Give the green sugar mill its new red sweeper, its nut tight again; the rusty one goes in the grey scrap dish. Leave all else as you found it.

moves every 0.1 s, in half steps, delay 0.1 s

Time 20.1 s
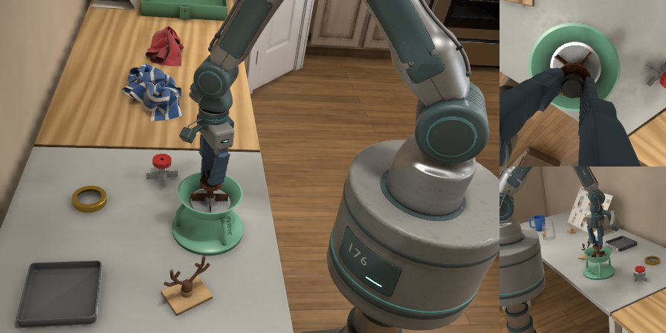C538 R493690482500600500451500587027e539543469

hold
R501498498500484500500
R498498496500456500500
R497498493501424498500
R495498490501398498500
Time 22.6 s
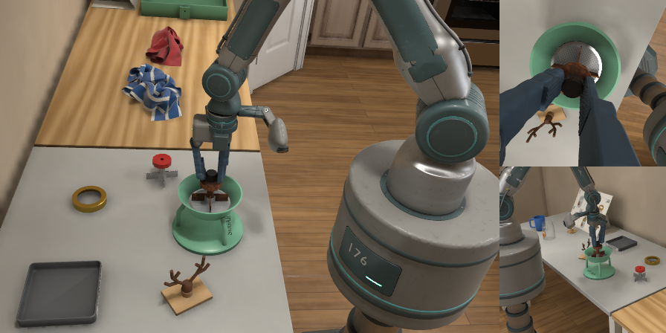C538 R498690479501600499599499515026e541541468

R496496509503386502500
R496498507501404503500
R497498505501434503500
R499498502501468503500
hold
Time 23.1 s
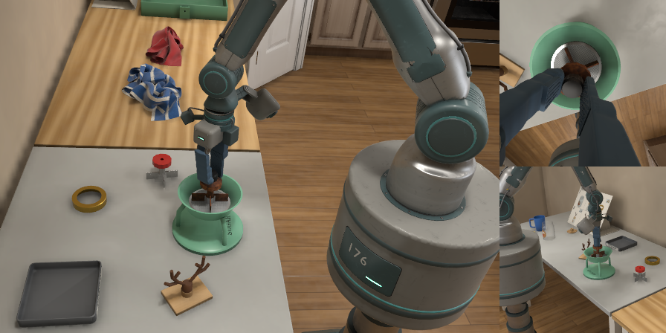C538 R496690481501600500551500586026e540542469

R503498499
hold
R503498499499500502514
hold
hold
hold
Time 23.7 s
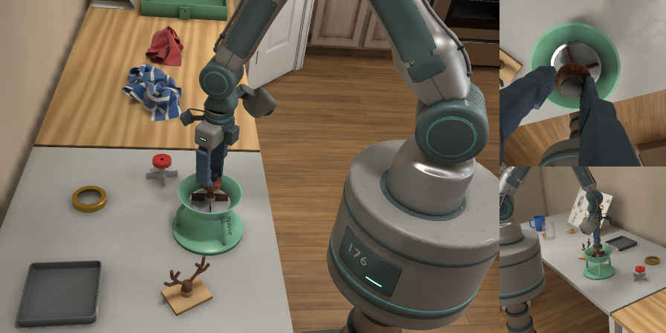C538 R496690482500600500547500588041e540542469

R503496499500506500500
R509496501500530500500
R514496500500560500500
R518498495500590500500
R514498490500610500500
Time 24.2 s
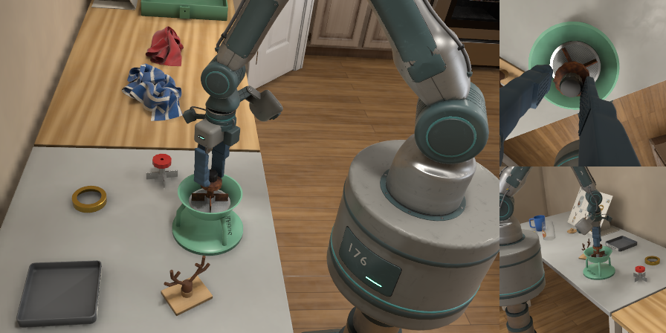C538 R497690482500600500564500577041e541541469

R509498482499620502500
R507498481499622502500
R503498481498624499500
R498498482498624499500
R495498482497622501500
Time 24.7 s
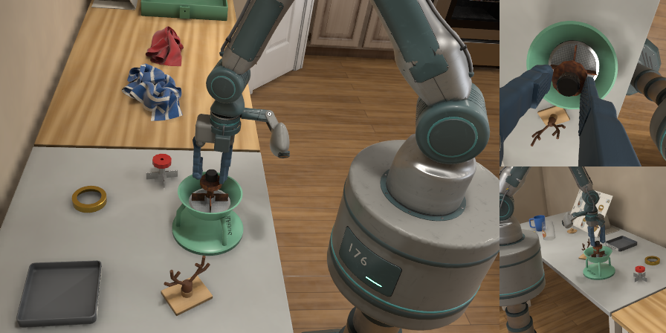C538 R499690478500600500599500485041e541541467

R492498483499622502500
R490496486499622502500
R485496490499622502500
R484498495499622502500
R482498498499622502500
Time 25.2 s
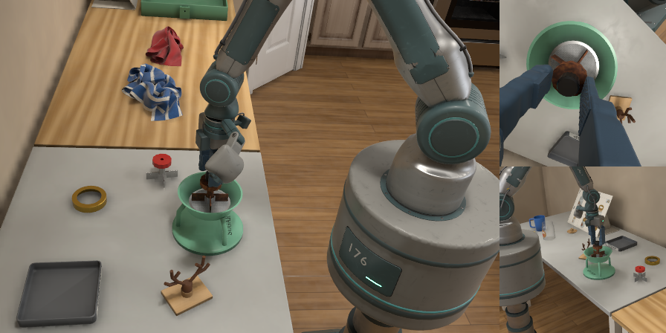C538 R496690474500600500534500406041e540541464

R484498502499622502500
R487496506499622502500
R486496510499622502500
R487496513499622502500
R492498516499622502500
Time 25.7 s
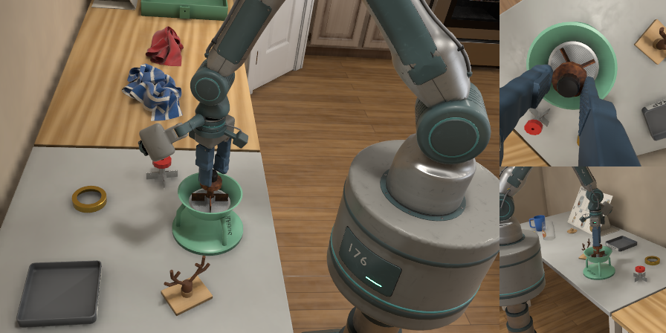C538 R491690475500600500433500426041e538543465

R497498519500622500500
R501498520500622500500
R504498519502622501500
R508496517502622501500
R512496515500618500500
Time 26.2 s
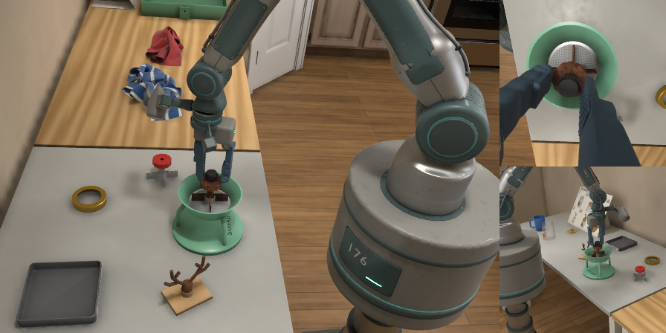C538 R490690480500600500403500524041e538544467

R516496508500604500500
R516498501500582500460
R511498498500548500500
hold
hold
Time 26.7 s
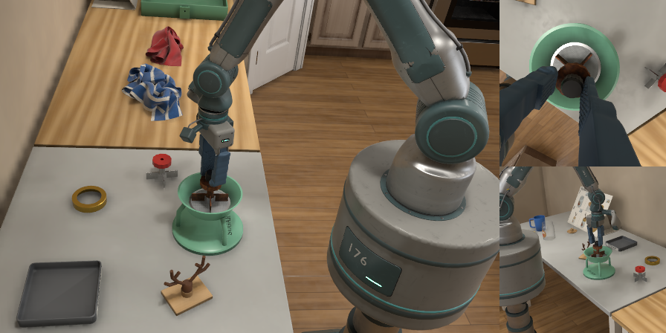C538 R492690481500600500450500587027e539543469

R503498499501494498500
R501498498501470498500
R499498494500438500500
R497498491500408500500
R498498489500390500500
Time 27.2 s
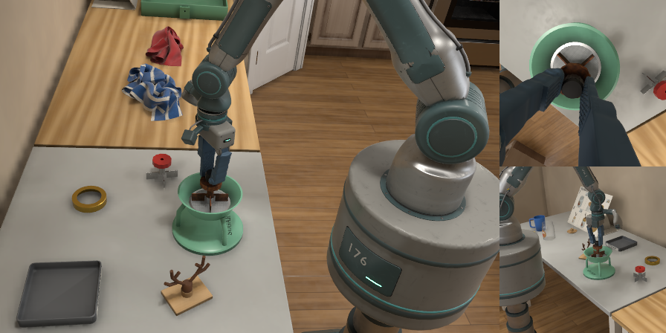C538 R492690481500600500434500575026e539543468

R499498487500380500500
R500498486500378500500
R504498486500378500500
R507498485500378500500
R509498487500378500500
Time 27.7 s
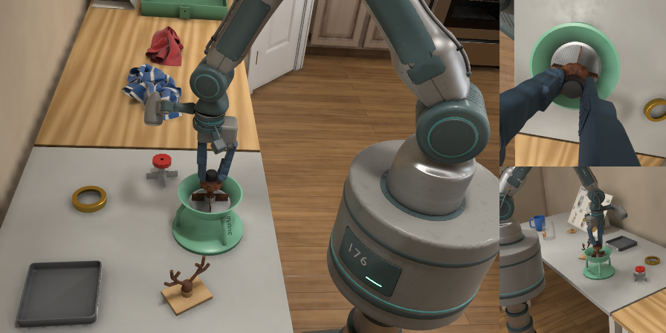C538 R491690478500600501401500483026e538543466

R510498488500378500500
R513498491501378498500
R514498493501378498500
R515498495501378498500
R516498498501378498500
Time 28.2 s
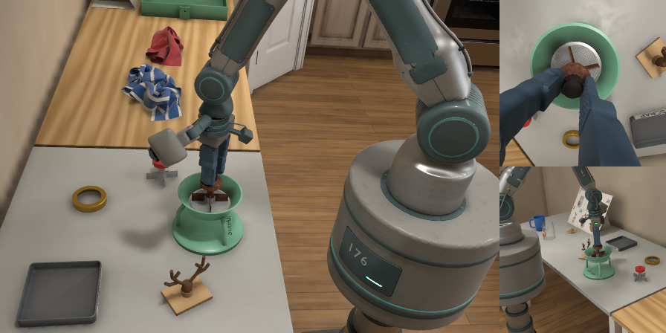C538 R493690475499600500468500405026e539542465

R516498501501376498500
R514498504503376499500
R513498506503378499500
R512498508503378499500
R510498511503378499500
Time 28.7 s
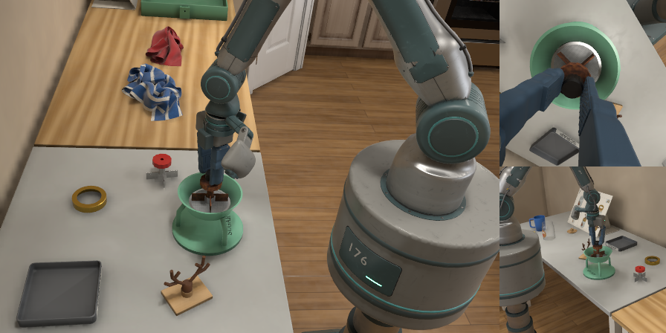C538 R497690476500600499568499427026e541541466

R507498512504376500500
R504498512503376502500
R501498513503378502500
R498498511502378501500
R496498509503380502500
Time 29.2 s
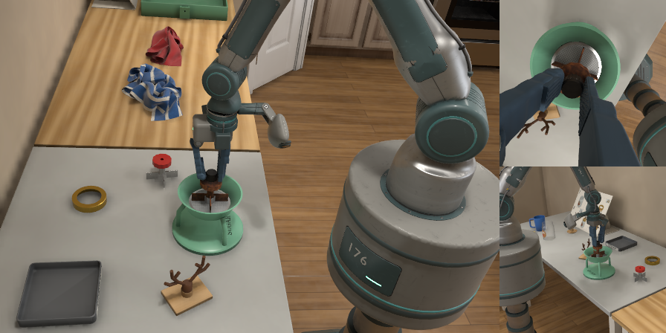C538 R498690480501600499597499526026e541541468

R496498507502394504500
R497498505501416503500
R499498502499452502500
hold
hold
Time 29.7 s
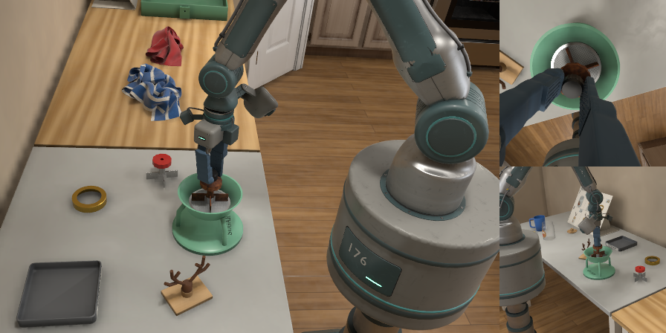C538 R496690482501600500548500588026e540542469

R504498498499500502500
hold
R504498498499500502514
hold
hold
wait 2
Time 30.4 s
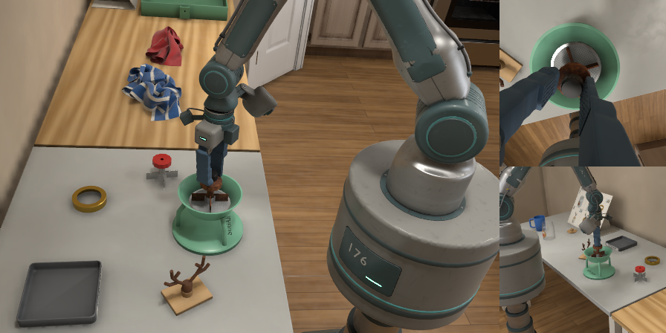C538 R496690482500600500547500588041e540542469

hold
R506498499500518500500
R512498500500546500500
R516498498500578500500
R516496494500604500500
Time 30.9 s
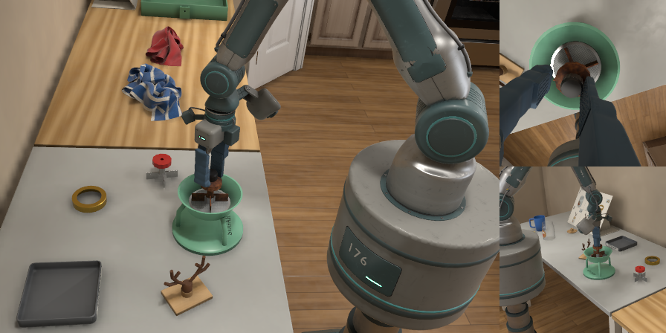C538 R497690481500600500558500581041e541542469

R511496486500620500500
R510498480499624502500
R506498480497624501500
R501498479497624501500
R495496482497624501500
